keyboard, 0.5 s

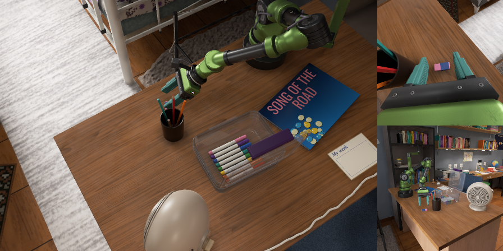R -99 1111 790, -72 68 -13, -17 0 98, 57. Camera 1172, -2 85 52, 100 2 0

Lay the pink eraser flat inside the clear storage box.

> a2 f8 s1
